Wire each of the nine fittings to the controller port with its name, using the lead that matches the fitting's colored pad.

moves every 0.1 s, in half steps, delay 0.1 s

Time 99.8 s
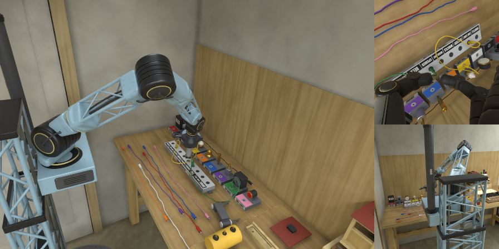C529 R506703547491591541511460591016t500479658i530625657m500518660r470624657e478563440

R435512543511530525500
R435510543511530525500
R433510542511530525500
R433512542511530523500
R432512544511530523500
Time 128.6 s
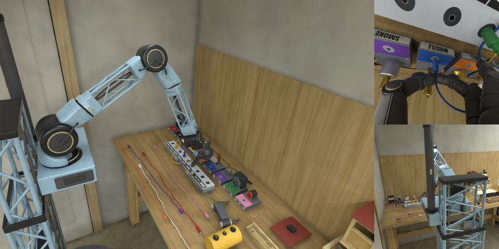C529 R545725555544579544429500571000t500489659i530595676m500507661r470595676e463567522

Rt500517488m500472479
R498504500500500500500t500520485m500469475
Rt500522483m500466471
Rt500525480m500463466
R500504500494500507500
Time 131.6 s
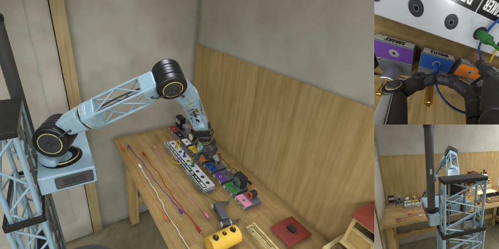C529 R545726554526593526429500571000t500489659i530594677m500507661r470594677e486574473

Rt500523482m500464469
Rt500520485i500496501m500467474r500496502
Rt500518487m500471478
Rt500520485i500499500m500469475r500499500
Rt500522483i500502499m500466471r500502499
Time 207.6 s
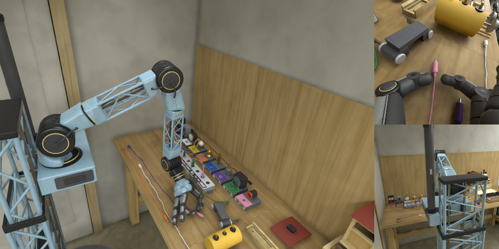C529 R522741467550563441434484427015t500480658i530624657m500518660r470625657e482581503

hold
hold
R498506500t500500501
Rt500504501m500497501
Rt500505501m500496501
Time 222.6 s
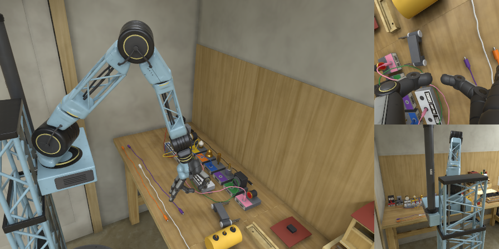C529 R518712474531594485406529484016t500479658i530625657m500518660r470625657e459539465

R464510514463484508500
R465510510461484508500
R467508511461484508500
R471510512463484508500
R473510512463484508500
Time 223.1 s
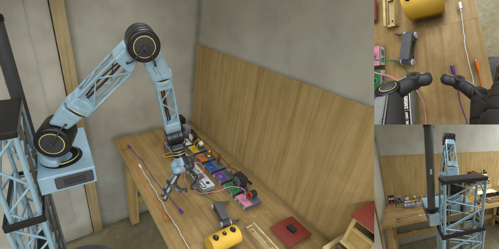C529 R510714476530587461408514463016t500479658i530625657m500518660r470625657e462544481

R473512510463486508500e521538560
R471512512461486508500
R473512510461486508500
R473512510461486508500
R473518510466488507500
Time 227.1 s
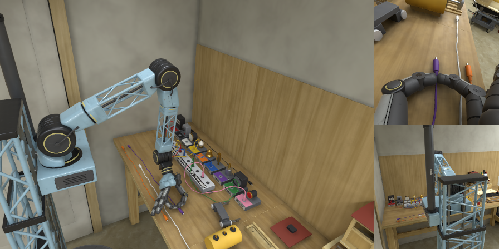C529 R499741473534564431418484445000t500489658i530622659m500508661r470622659e477581512

R500476500
R498468500i500497502r500498502
R500458500i500498501r500497502
R500442500i500498501r500497503e478446479
R500434500i500498502r500497502
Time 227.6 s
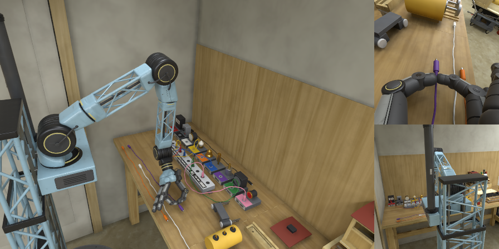C529 R499731473534564431418484444000t500489658i530618662m500508661r470617663e474572509

R500452498i500497502
Rr500500499
Rr500500499
hold
Rr500500501
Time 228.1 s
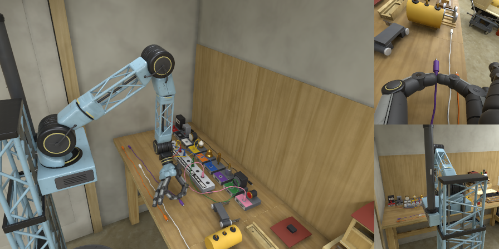C529 R499725473534564431418484445000t500489658i530615664m500508661r470615664e471566507

R501494504
R510472521505502497500
R518452539512504492500
R526452549522508486500r500501499
R529468552529512482500
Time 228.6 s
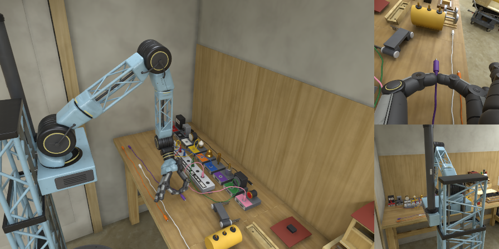C529 R502718480536567435416492446000t500489658i530615664m500508661r470616664e466558504

R530480550531516482500
R527482545532518485500r500499500
R526482541534518487500i500501500r500499500
R524484538534518487500e489468459
R525484534533520489500i500501499r500502499e489470458
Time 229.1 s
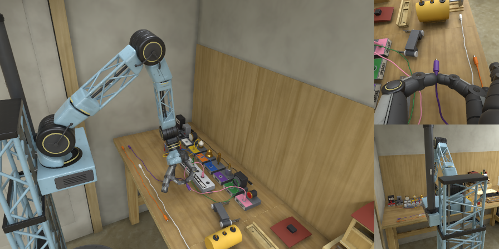C529 R509713492537578450410518461000t500489658i530617664m500508661r470616664e462549497

R523484532535520492500i500501499e489470459
R522484530537518492500e487470460
R521486525536518494500e487474458
R521486523536518496500e489476457
R521486523536518496500e489478457
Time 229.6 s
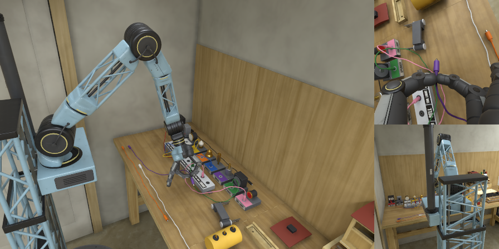C529 R514710500535588469406532485000t500489658i530617663m500508661r470618663e459543487

R520488519535518498500
R521490517537518500500
R521490515537518500500
R522490513537518500500
R520492511536516502500
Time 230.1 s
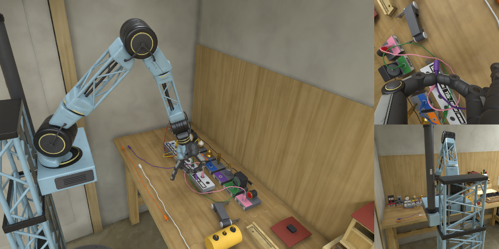C529 R520707505533594492407534512000t500489658i530617663m500508661r470618663e457539477

R521496509538516505500
R519498506538514505500
R519498504538514505500
R518500504538514505500
R518504502537514507500
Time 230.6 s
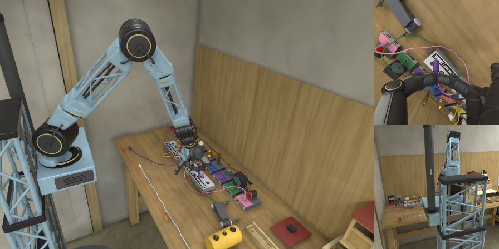C529 R524707508530594518409523534000t500489658i530617663m500508661r470618663e459539464

R516506500536512506500
R517504498536512506500
R516508500536510506500e527540400
R518512500536510506500e529546410
R525524508530508505500
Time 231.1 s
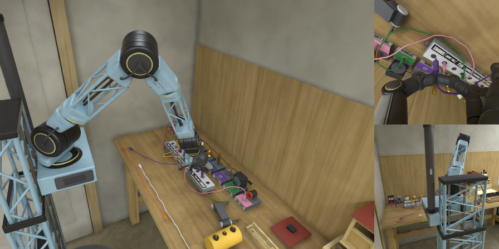C529 R529708509528587541412506548000t500489658i530617663m500508661r470618663e466548441

R534536520520506503500
R535546526
R532544524
R520528513
R509512504
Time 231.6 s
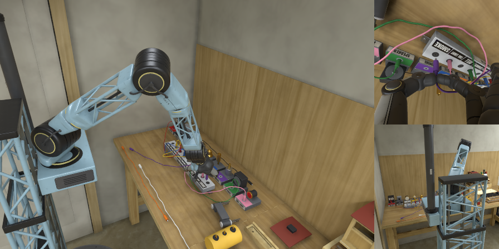C529 R536717513528583548414500550000t500489658i530617663m500508661r470618663e475559441

R502502498500500500500
hold
Ri500499501r500499501
hold
Ri500498501
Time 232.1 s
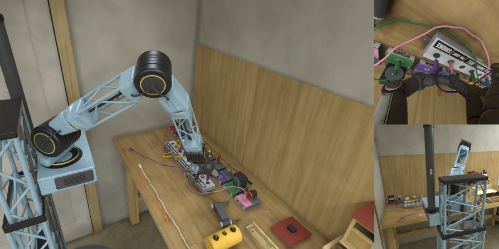C529 R536718513528583548414500550000t500489658i530617663m500508661r470617663e476559440

Rr500501499
hold
hold
R502512509r500499501
R503526513r500498501
R505526515
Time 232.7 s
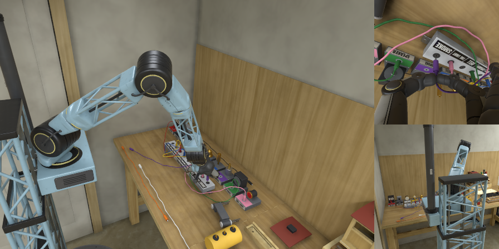C529 R537720515528583548414500550000t500489658i530615664m500508661r470617664e477561443

R506516512r500499500
R504510509r500499500
R504512509
R503514503i500500501
R499512494r500501500
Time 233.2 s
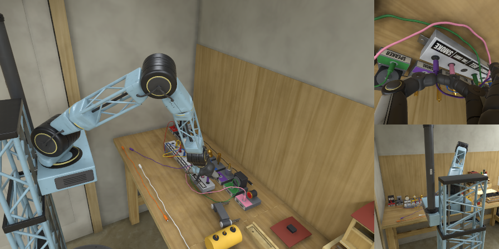C529 R538724517528583548414500550000t500489658i530616664m500508661r470614664e480563447

R498508491
Ri500499500
Ri500501499
Rr500501499
hold
R496508501497500503500i500501499e504510474
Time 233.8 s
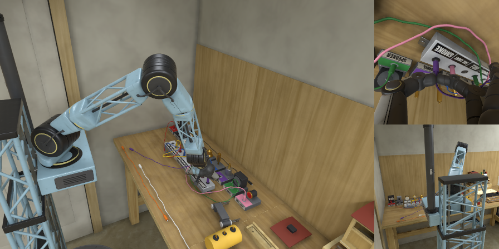C529 R538724516528583548414500550000t500489657i530617664m500508661r470616664e480563448

R498506502490500508500r500501499e507528434
R502506498484500509500i500501499r500501499e511550398
R509502496482500508500e514572376
R505500497479500512500e513570398
R504498499474500515500m500492496
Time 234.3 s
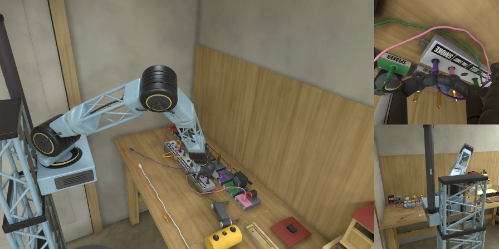C529 R538725516523589539413501550000t500489657i530618663m500509661r470617663e482575426

R501506504478500514500i500499501r500499501
R499514504t500504499
R498522498t500504498m500491495
R499526496i500499501r500499501
R500526500i500499501
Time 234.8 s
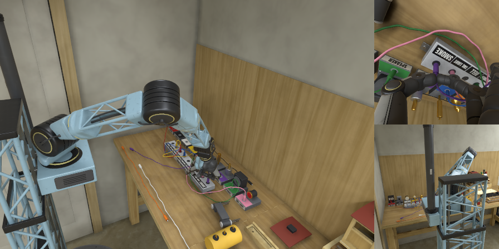C529 R538726516517594529413500550000t500489657i530617663m500509660r470617663e484579427

Rt500504499m500490495r500499501
R500510498t500505499i500498501m500489495
R500500498m500488495r500498501
R500492500t500506499
R500488500t500506498i500499501m500487494
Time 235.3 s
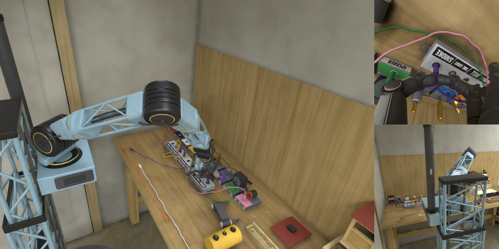C529 R538726516517594529413500550000t500489657i530614665m500508660r470615665e484578427

R500490500m500487493r500499501
Rt500507496i500498501m500486491
Rt500508495i500497502m500485490r500497502
Rt500509495
Rm500484489
Rt500510494m500483488
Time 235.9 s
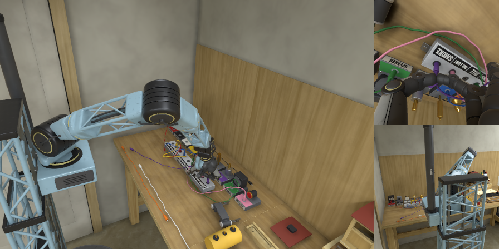C529 R538725516517594528413500550000t500489658i530611667m500508662r470611667e483578426

Rt500507495i500501499m500486490r500501499
R500500500t500500497i500507495m500496494r500507495
Rt500493499i500512491m500507497r500511492
Rt500491500i500512491m500510499r500510493
Rt500491501m500512500r500508494
R498500500t500495501m500507501
R494496488m500502500
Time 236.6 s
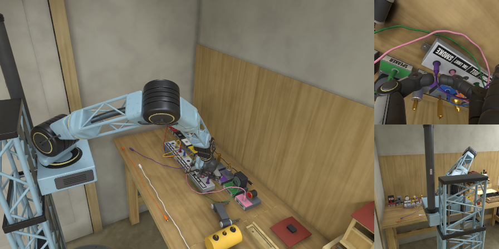C529 R538725516517594528413500550014t500481658i530625657m500518660r470624658e483578426

R488492473
R489488450e480492454
R495490433
R504490419
R514488411
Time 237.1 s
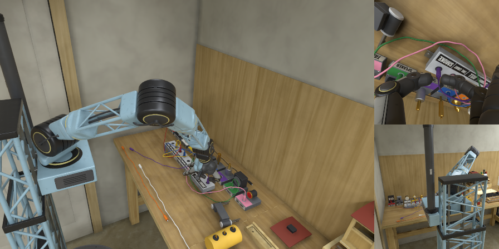C529 R536723505517594528413500550016t500480658i530624657m500518660r470625657e478576415

R514474413
R507456417
R496436436e446476432
R486422454e445466446
R472424489497500503500e454456475
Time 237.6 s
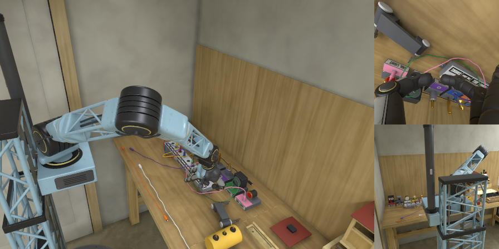C529 R538712486517594529413500550016t500480658i530624657m500518660r470625657e466572397

R453436526496500507500e473452510
R435460561495500513500
R423484575495504521500
R418502582498510528500
R416510581497516530500
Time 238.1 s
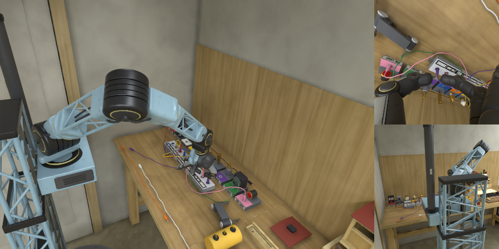C529 R523701495507596525415493552016t500480658i530624657m500518660r470625657e465563405

R416512579499520533500e534512547
R421512576499522533500e534520541
R427512569499526533500e533522536
R431510566499528531500e531520536
R434510565499528531500
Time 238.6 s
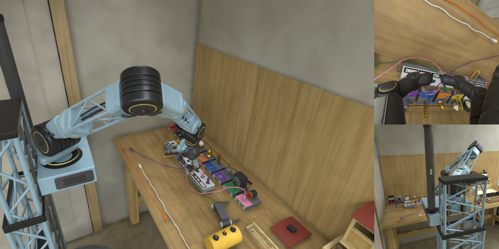C529 R503704514486596524432473568016t500480658i530624657m500518660r470625657e473565417

R437510561500528529500
R442510558500530529500
R442508556500530529500
R442508555498530528500
R443510553498530528500
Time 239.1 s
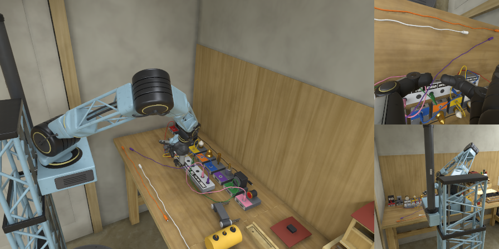C529 R487706530470591529460460583016t500480658i530624657m500518660r470625657e479570426

R445510553498530526500
R445508553498530526500
R443508553496530526500
R442508555496530526500
R442508556496530526500
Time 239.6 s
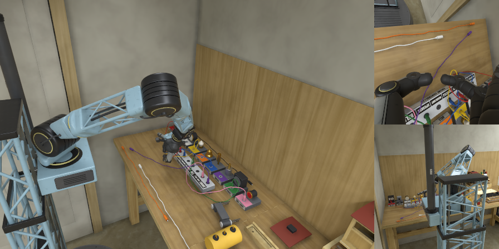C529 R472708543458584536493458591016t500480658i530624657m500518660r470625657e484575434

R442510555496532526500e521532525
R438510558494532525500
R435510559494530527500
R430510566494530527500
R427512569494530525500
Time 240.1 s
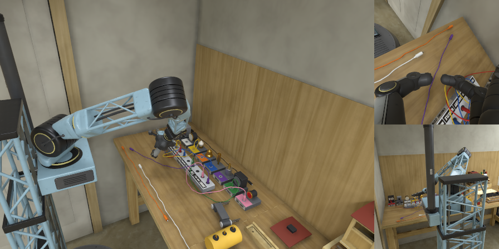C529 R456710558451575544527466590016t500480658i530624657m500518660r470625657e489582443

R424512573495528523500
R417514577497526524500
R417518577497522522500
R419520576497518520500
R425526569498512516500
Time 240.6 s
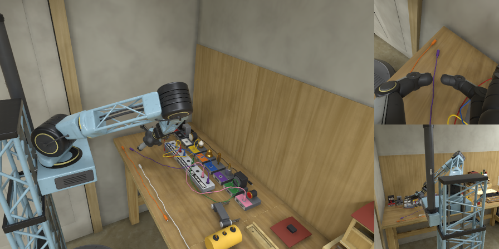C529 R436714578447567552553479582016t500480658i530624657m500518660r470625657e494592460

R435534561499508512500
R453542545501504506500
R474550525
R488540509
R498520502
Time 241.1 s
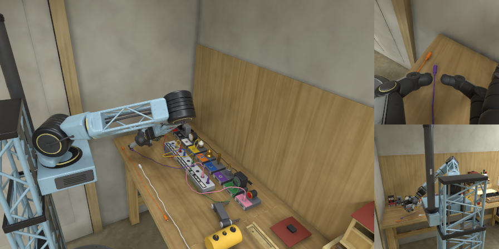C529 R423724589444564554558484580016t500480658i530624657m500518660r470625657e497605472

hold
hold
R500504502
R493526513500504500500
R486550526500506500500
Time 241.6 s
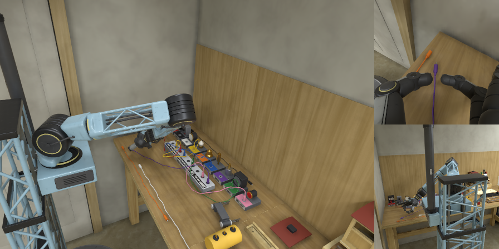C529 R423726590445563554558483579016t500480658i530624657m500518660r470625657e498607474

R484562527
R489560522500504500500
R495550511
R499538504
R500520500
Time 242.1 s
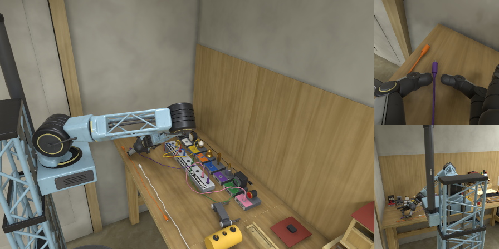C529 R421740595446563556561484577016t500480658i530624657m500518660r470625657e499620480

hold
hold
hold
Rt500503501m500497501
Rt500505501m500495501
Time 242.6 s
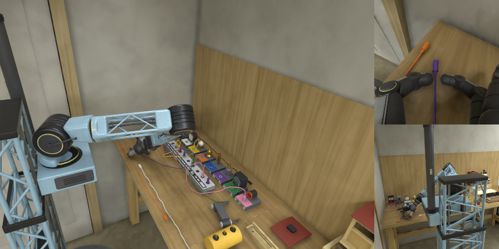C529 R420741595446564555561484577014t500481657i530624657m500518660r470625657e499620481

Rm500495500
Rt500504500m500494499
Rt500504500m500494499
Rt500504500m500495500
Rt500504500m500495500
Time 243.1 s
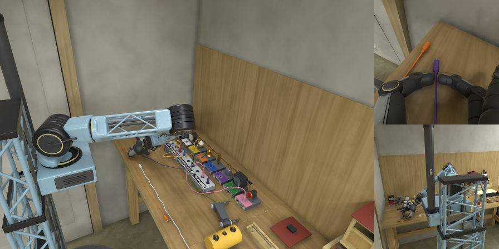C529 R420741595446564555561485577002t500485658i530624657m500510660r470625657e499620481

Rt500504500m500497500
Rt500504500m500497500
Rt500505500m500495500
Rt500503498m500494497r500499501
Ri500498501m500493496r500498502
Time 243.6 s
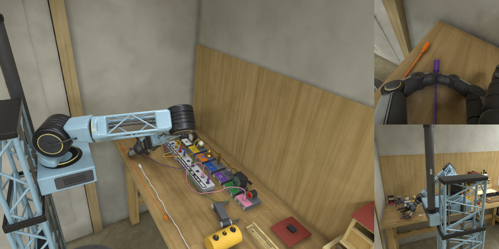C529 R420741595446564555561484577000t500488659i530624657m500508661r470625657e499620480

Rt500504497i500498502r500497502
Ri500498502r500497502
R500500500
R500494500r500497502
R500486500
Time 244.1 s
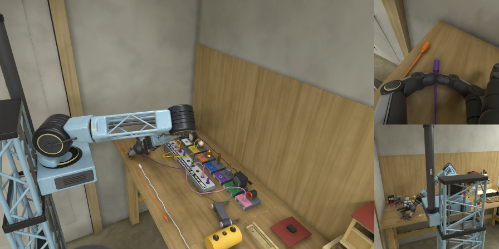C529 R420741595446564556561484577000t500487658i530621660m500507661r470621660e499620480

R500478500r500498502
R500472500i500499501m500493496r500498502
R500464500t500505497i500498501m500492496r500496503
R500450500t500506497i500497502m500491495r500495504
R500434500i500498502r500495504
